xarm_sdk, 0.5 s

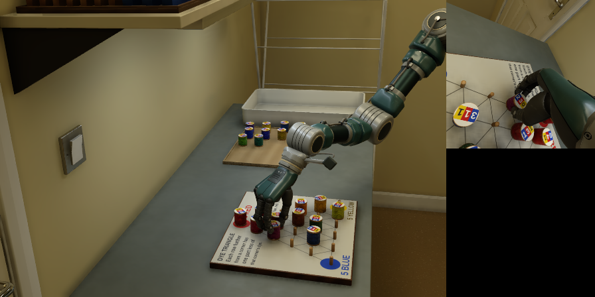R 726 -235 56, 5 -1 -100, 99 -13 5, 24, tips 15 27 124, 24 66 125, 6 67 125, -10 42 56, -22 42 51. Base. Camera 1589 512 708, -64 -68 -37, -72 69 -4
arm.set_servo_cartesian([725.5, -235.0, 56.3, 177.3, 0.0, 82.4])
arm.set_gripper_position(216)
arm.move_thumb(14.9, 27.3, 124.1)
arm.move_index(23.7, 65.9, 125.1)
arm.move_middle(5.8, 67.4, 124.9)
arm.move_ring(-10.5, 42.2, 55.9)
arm.move_little(-22.1, 42.2, 50.5)
base.move(0.0, 0.0, 0.0)

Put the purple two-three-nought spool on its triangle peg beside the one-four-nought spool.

arm.set_servo_cartesian([725.8, -235.0, 51.8, 177.3, 0.0, 82.4])
arm.set_gripper_position(84)
arm.move_thumb(14.9, 41.2, 121.1)
arm.move_index(22.8, 59.8, 123.4)
arm.move_middle(6.4, 60.3, 123.1)
arm.move_ring(-10.7, 42.4, 55.8)
arm.move_little(-21.7, 42.2, 50.4)
base.move(0.1, 0.1, 0.0)
